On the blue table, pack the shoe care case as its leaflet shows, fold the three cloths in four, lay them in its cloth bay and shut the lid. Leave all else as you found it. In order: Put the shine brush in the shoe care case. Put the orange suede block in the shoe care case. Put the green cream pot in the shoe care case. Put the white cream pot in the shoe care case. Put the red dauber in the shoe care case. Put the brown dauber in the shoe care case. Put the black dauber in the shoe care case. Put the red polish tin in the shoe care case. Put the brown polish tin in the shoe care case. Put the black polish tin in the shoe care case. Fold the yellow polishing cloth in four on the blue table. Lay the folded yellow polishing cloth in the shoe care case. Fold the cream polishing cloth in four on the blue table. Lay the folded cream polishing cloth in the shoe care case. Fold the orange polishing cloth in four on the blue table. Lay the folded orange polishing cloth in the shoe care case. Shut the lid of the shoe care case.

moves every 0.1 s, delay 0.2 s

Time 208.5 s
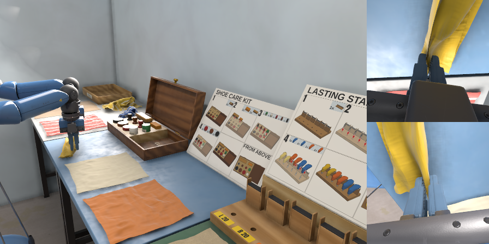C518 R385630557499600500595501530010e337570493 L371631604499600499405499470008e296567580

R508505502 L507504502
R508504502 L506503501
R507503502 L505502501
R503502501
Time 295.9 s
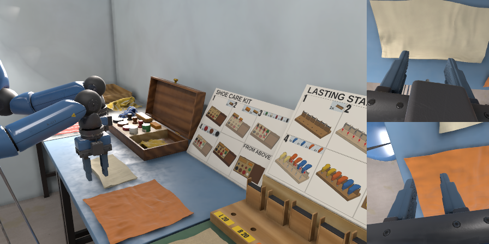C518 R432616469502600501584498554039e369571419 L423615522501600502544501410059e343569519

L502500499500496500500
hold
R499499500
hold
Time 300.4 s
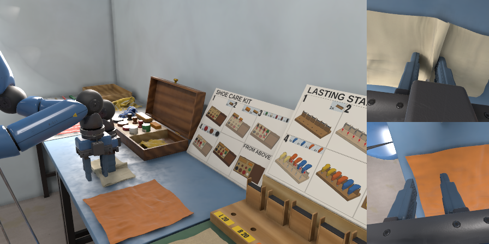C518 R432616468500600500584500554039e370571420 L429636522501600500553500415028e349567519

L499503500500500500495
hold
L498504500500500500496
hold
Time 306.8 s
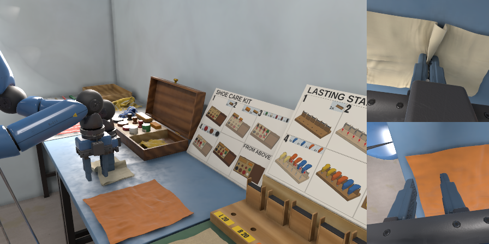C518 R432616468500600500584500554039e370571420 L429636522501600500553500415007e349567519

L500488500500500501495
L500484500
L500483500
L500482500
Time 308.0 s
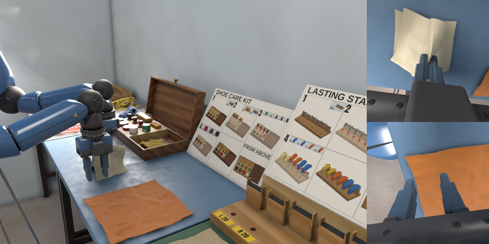C518 R432616468500600500584500554039e370571420 L428617523500600500551500414003e349567519

L502483503501505500500
L502483504501508500500
L504484505501511499500
L506485506502512498500
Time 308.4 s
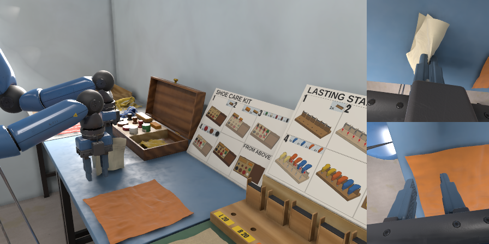C518 R432616468500600500584500554039e370571420 L429610524500600500545500411003e350567519

L507486507502512498500
L507487508502512498500
L506489508501511499500
L506491507501508499500
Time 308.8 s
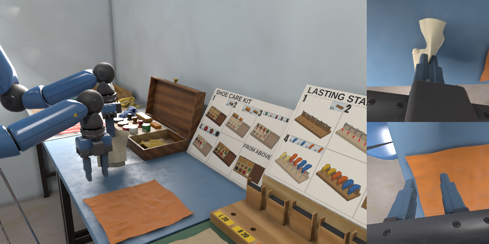C518 R432616468500600500584500554039e370571420 L432603526503600502529502404003e353566520

L505493505501506499500
L504495504501505499500
L502497502
L500499501500501500500
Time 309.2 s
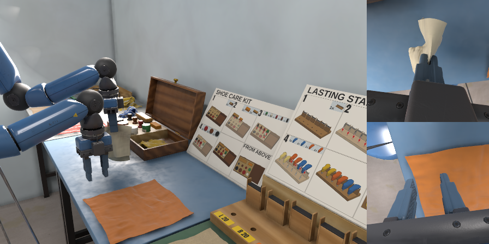C518 R432616468500600500584500554039e370571420 L434600529505600504517503402003e355565521

hold
hold
hold
hold
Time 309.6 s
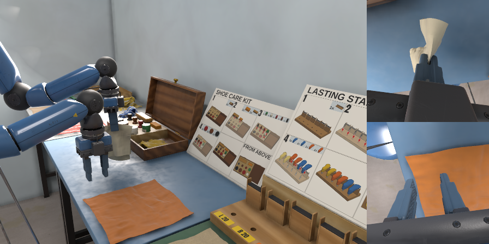C518 R432616468500600500584500554039e370571420 L434599530505600504515503401003e355565521

hold
hold
hold
hold
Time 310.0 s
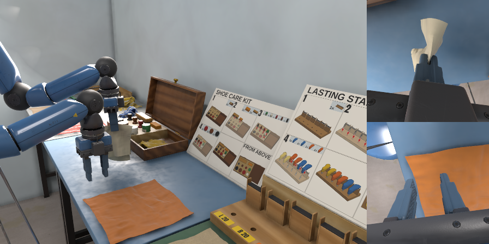C518 R432616468500600500584500554039e370571420 L434599530505600504515503401003e355565521

hold
hold
hold
hold
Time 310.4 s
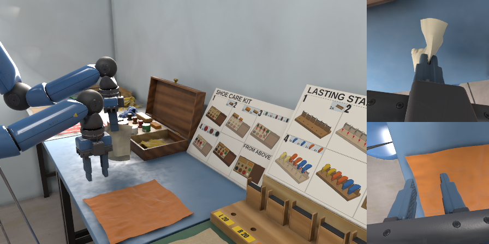C518 R432616468500600500584500554039e370571420 L434599530505600504515503401003e355565521

hold
L500499500500501500500
L502496503501504499500
L504494506503507498500
L505492509504509498500
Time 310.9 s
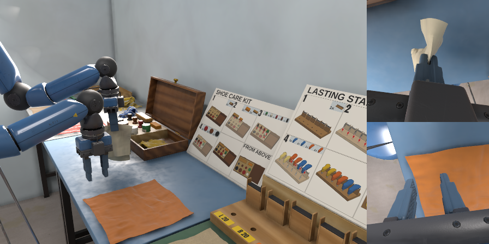C518 R432616468500600500584500554039e370571420 L435599530505600504514503401003e355565521

L506490511504511498500
L507490512504512497500
L507491512504512497500
L508491513504512497500
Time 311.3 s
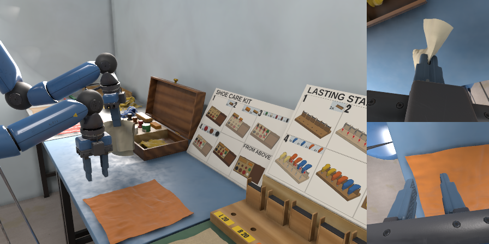C518 R432616468500600500584500554039e370571420 L437595534510599508500508400003e356564522

L509492513504512497500
L508493513505512497500
L508495513505512497500
L509496514505511497500
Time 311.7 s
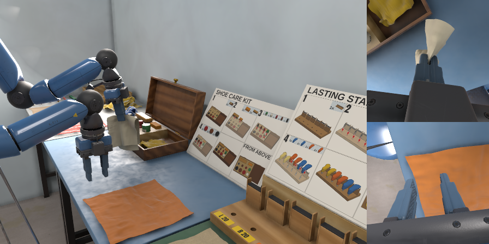C518 R432616468500600500584500554039e370571420 L441592540516598512482514403003e357564523

L509497515505511497500
L509498515505512498500
L509499516506512498500
L509499517507511498500
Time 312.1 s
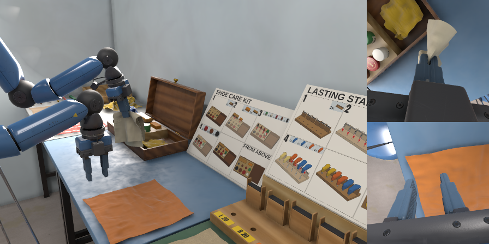C518 R432616468500600500584500554039e370571420 L445590546522596516466523409003e358563524

L509498517507511498500
L509498517507511498500
L510498518507511498500
L511499518506511498500
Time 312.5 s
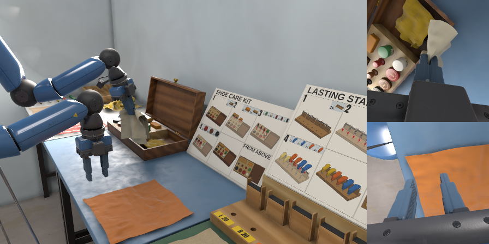C518 R432616468500600500584500554039e370571420 L449590553528594521451532419003e359563526

L512499517506511498500
L513499517507511498500
L514499518507511497500
L517499518506510497500
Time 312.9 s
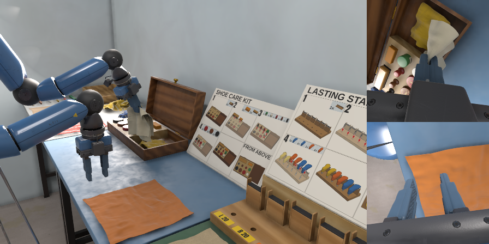C518 R432616468500600500584500554039e370571420 L454590561534591524440541432003e360562528

L520500519506508498500
L521502520506506498500
L523503520505505498500
L523505519504504498500
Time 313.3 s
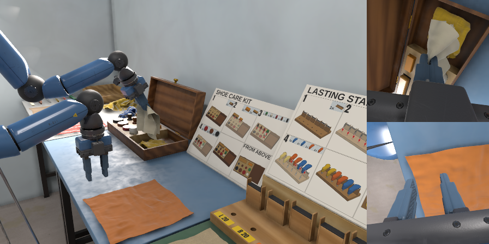C518 R432616468500600500584500554039e370571420 L462590570541587527433549445003e363560531

L523506518504504497500
L522508517505505497500
L520510515505505498500
L515513511
